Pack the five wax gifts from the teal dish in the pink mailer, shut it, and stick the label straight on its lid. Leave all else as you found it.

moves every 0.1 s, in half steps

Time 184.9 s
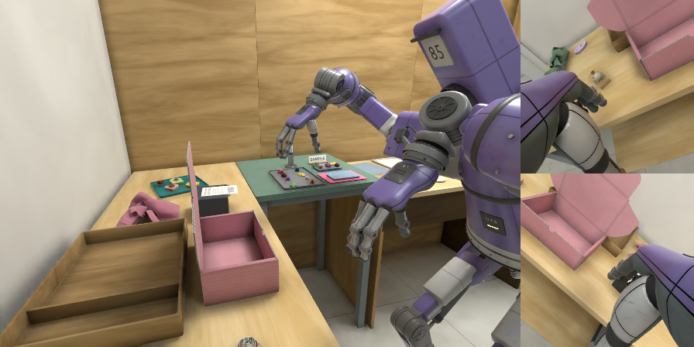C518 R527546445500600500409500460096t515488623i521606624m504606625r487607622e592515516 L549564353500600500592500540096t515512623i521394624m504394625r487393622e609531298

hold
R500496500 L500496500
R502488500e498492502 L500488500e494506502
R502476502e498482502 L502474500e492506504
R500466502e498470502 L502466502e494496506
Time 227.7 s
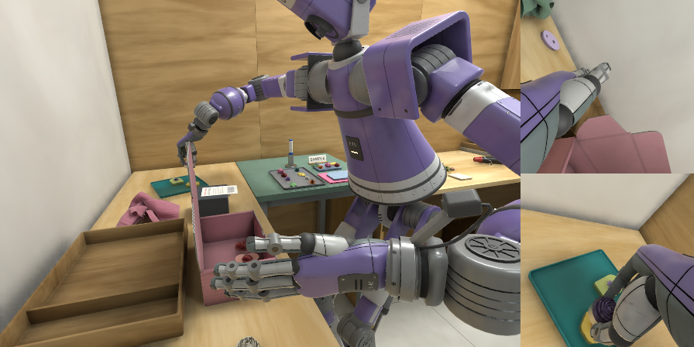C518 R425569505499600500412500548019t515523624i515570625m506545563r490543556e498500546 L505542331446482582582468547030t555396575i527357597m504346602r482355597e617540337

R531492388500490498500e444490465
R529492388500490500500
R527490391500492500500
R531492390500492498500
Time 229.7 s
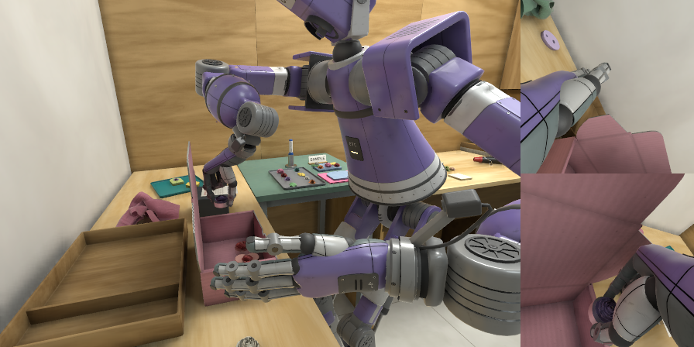C518 R473565401500600500411500546019t515523624i515570625m506545563r490543556e465493453 L505542331446482582582468547030t555396575i527357597m504346602r482355597e617540337

R508508392498520500500
R507532414500516500500e541552422
R503556442498512500500e531578452
R500574474e519592481
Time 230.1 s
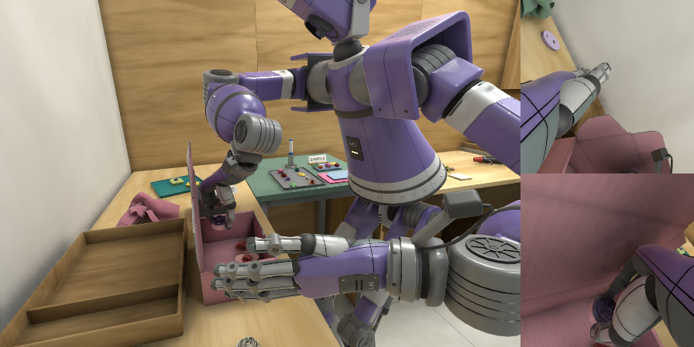C518 R475571383501600501417500556019t515523624i515570625m506545563r490543556e474503437 L505542331446482582582468547030t555396575i527357597m504346602r482355597e617540337

R498580492498502502500e514592499
R498582502e516590507
R500574502e517580509
R500560502e517566509
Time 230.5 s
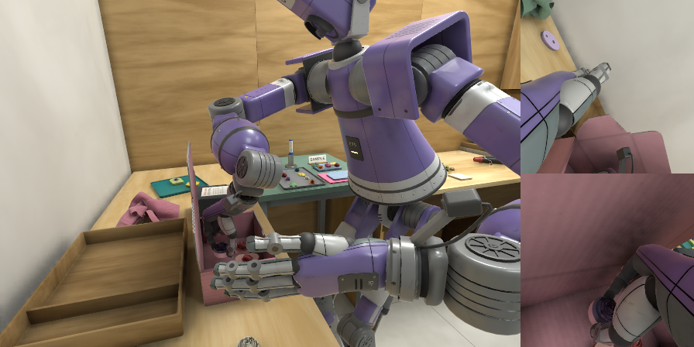C518 R474587382500600500418500557019t515523624i515570625m506545563r490543556e477520437 L505542331446482582582468547030t555396575i527357597m504346602r482355597e617540337

R500542500e514548507
R498522500e508526504
hold
hold
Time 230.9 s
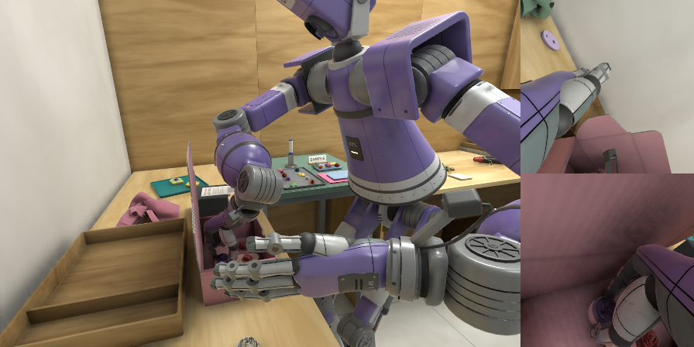C518 R474592382500600500418500557019t515523624i515569625m506545563r490543556e479527438 L505542331446482582582468547030t555396575i527357597m504346602r482355597e617540337

hold
Rt500506499i501494499
Rt500501500i500500501
Rt500499500i500501500
Rt500499500i500502500
Rt500498500i500503500
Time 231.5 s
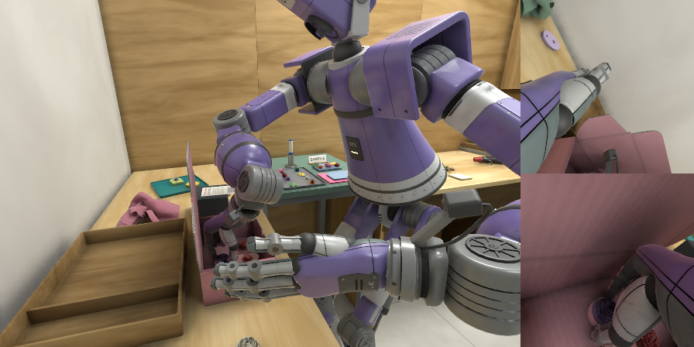C518 R474592382500600500418500557022t515521625i515571626m506545563r490543556e479527438 L505542331446482582582468547030t555396575i527357597m504346602r482355597e617540337

R500502502t500498500i500503500
Rt500495500i500507500m500499504r500498504
Ri500508500m500498507r500497506
Ri500508500m500498507r500497507
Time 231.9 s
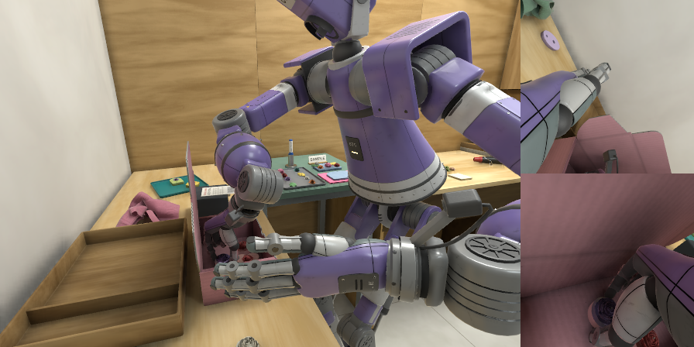C518 R474592382500600500418500557027t515517625i515575625m506543567r490541559e479527438 L505542331446482582582468547030t555396575i527357597m504346602r482355597e617540337

Rm500500506r500499506
R500482500t501500500i500504500m500501505r500500504
R500446500
R500418500t500501500i500499500r500500501
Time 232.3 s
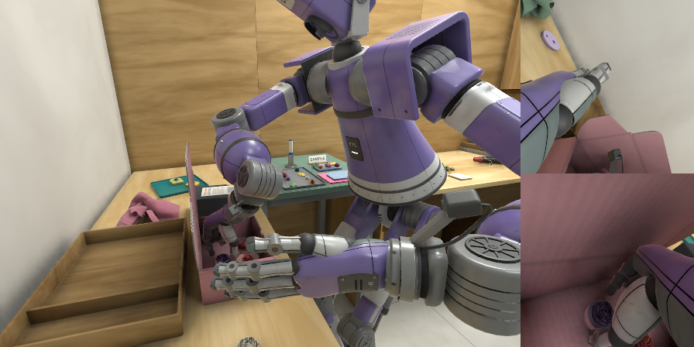C518 R474588382500600500418500557031t515516625i515581625m506544574r490540565e478525438 L505542331446482582582468547030t555396575i527357597m504346602r482355597e617540337

R500408500i500497500r500500501e480444501
R499410512502496500500i500496500e474426506
R496414532502492500500e464418526
R494436562500488498500i500499500e455426553
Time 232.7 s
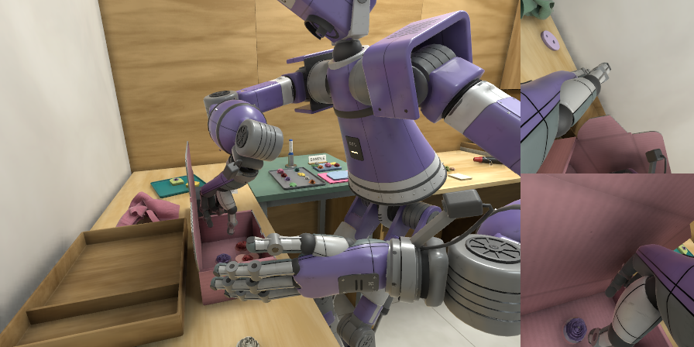C518 R474570385499600500416500555029t515517625i515577625m506544574r490540566e472512441 L505542330446482582582468547030t555396575i527357597m504346602r482355597e617540337

R493466590500484498500e453450579
R492488608502480500500e456472600
R489496614502478500500e461482612
R487500613502480498500e471486612
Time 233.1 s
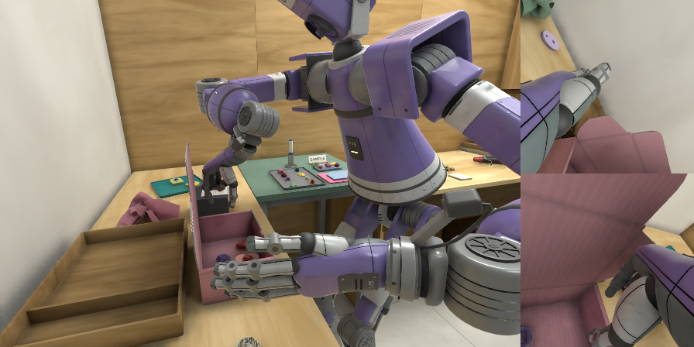C518 R472565405499600499410500543029t515517625i515577625m506544574r490540566e463504460 L505542331446482582582468547030t555396575i527357597m504346602r482355597e617540337

R481498609502482498500e479486619
R468496606500484500500e488480628
R452498599500486500500e500480628
R434500590502490500500e510482627
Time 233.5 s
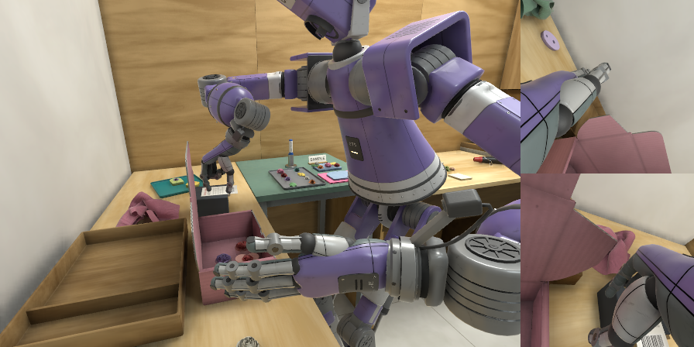C518 R466564426500600499405500532029t515517625i515577625m506544574r490540566e461500485 L505542331446482582582468547030t555396575i527357597m504346602r482355597e617540337

R421502581502492500500e521486617
R417500575500494500500e527484610
R419502577500494500500e534486604
R425502582500492500500
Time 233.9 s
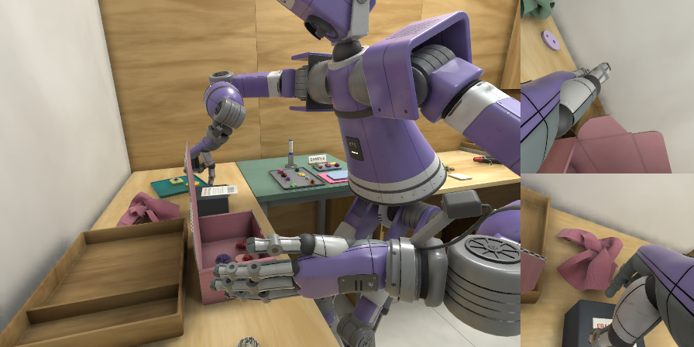C518 R450565443500600500404500527029t515517625i515577625m506544574r490540566e466497509 L505543331446482582582468547030t555396575i527357597m504346602r482355597e617540337

R431504588500492500500
R442508597500492500500
R450510603500492502500
R462510602500490502500
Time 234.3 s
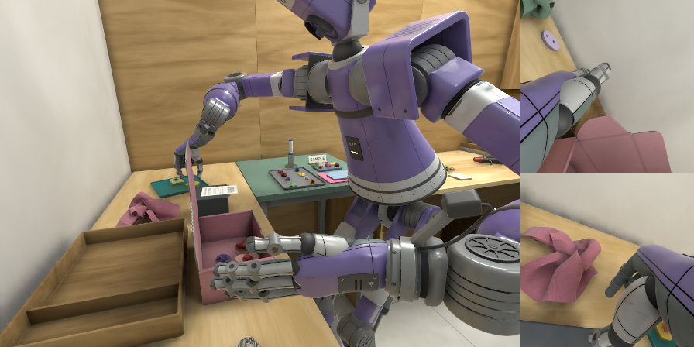C518 R437566462500600500402500521029t515517625i515577625m506544574r490540566e478498529 L505542331446482582582468547030t555396575i527357597m504346602r482355597e617540337

R468512604500490500500
R472512606500488500500
R471514608500488500500
R473514611500486500500
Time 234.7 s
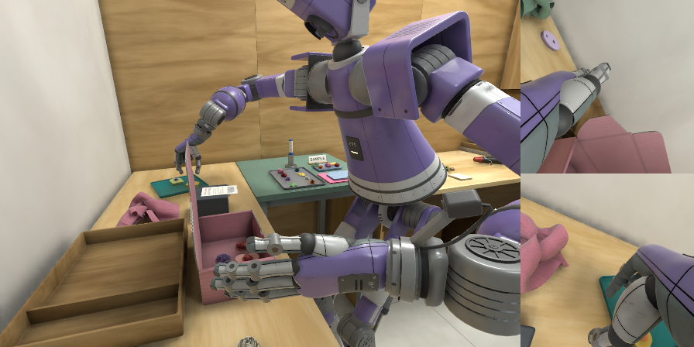C518 R431569484501600500401501513029t515517625i515577625m506544574r490540566e494500544 L505542331446482582582468547030t555396575i527357597m504346602r482355597e617540337

R474514607500486502500
R474514607500486502500
R471514610500486500500e555506523
R476526595500488500500e535506514
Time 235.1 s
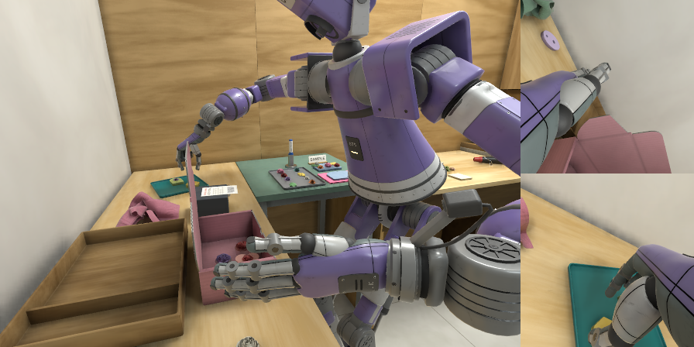C518 R425572507501600500400501503029t515517625i515577625m506544574r490540566e507501551 L505542331446482582582468547030t555396575i527357597m504346602r482355597e617540337

R482552571500492500500e510506503
R489554545500494500500
R495530520
hold
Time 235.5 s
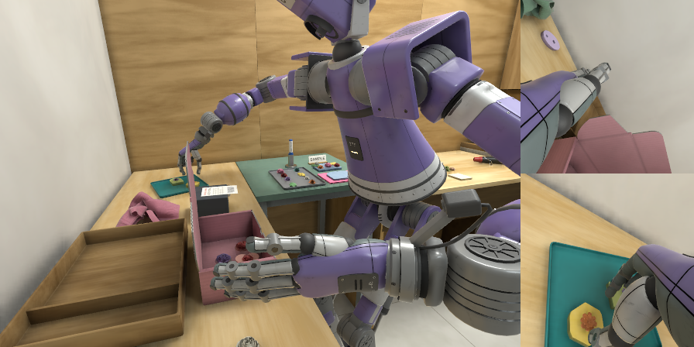C518 R423580517501600499400501498029t515517625i515577625m506544574r490540566e508502552 L505542331446482582582468547030t555396575i527357597m504346602r482355597e617540337

hold
R500500498
hold
R500508500t500494500i500506500
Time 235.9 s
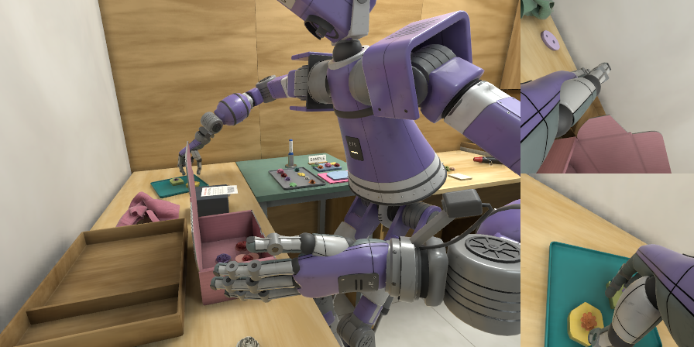C518 R423580517501600499400501498029t515517625i515577625m506544574r490540566e507502551 L505542331446482582582468547030t555396575i527357597m504346602r482355597e617540337

R502518500t500489500i500511500
R502528500
R500530500
R500530500
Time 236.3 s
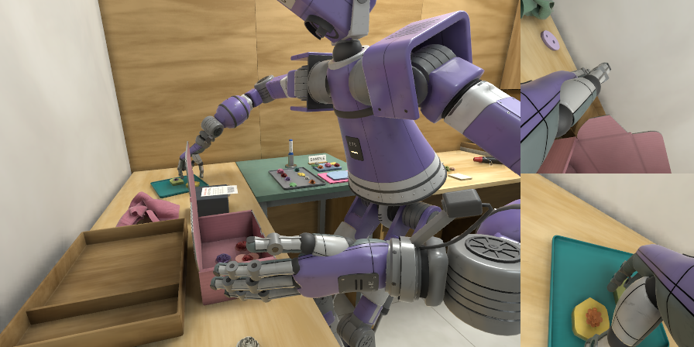C518 R423585517501600500400501498044t515506625i515587625m506544574r490540566e506502551 L505542331446482582582468547030t555396575i527357597m504346602r482355597e617540337

R500530500
R500530500
R500530500
R500524500
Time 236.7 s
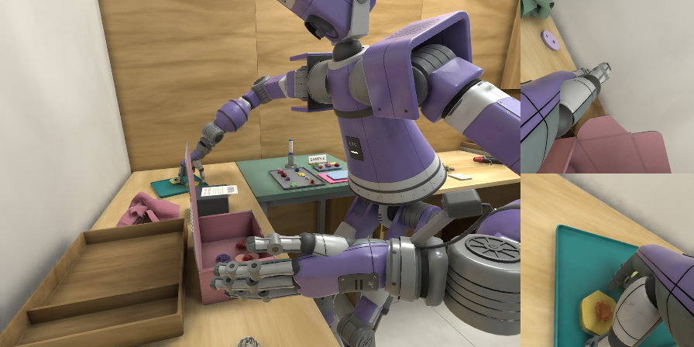C518 R423591517501600500400501498045t515506625i515588625m506544574r490540566e502502549 L505542331446482582582468547030t555396575i527357597m504346602r482355597e617540337

R500512498
hold
hold
hold
Rt500505500i500494500
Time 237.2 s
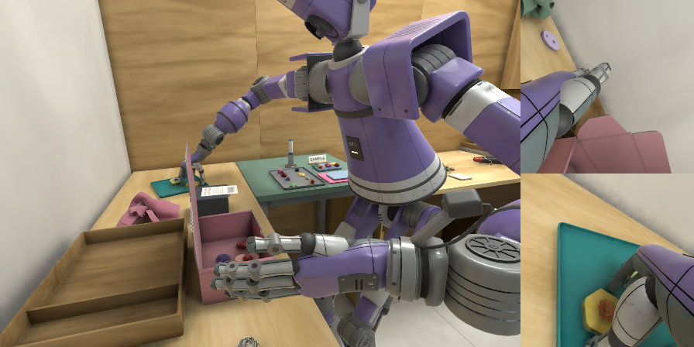C518 R423592517500600499400500498045t515506625i515587625m506544574r490540566e502502549 L505542331446482582582468547030t555396575i527357597m504346602r482355597e617540337

Rt500510500i500488500
Rt500511500i500488500
Rt500510500i501488500
R502504502t500509500i501495500
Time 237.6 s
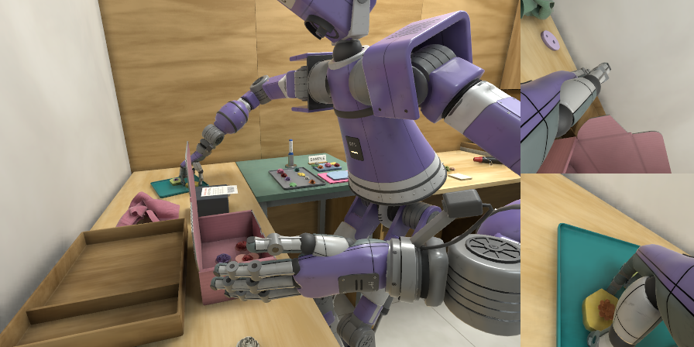C518 R423592517500600499400500498032t515514625i514579625m506544574r490540566e502502549 L505542331446482582582468547030t555396575i527357597m504346602r482355597e617540337

Ri501495500
Rt500500499i501496500
Rt500504499i501491499m500500498r500500498
Rt501508498i502487498m500500497r500500497
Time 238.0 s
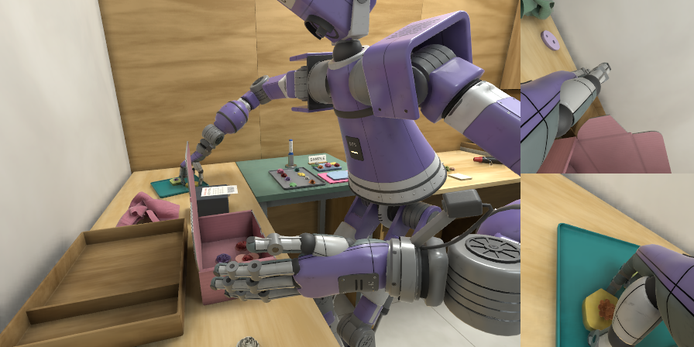C518 R423592517500600499400500498031t515515624i515579625m506544573r490540565e502502549 L505542331446482582582468547030t555396575i527357597m504346602r482355597e617540337

Rt501509499m500500497r500500497
Rt501511499i501486498m500500497r500500497
Rm500500497r500500497
Rm500500497r500500497
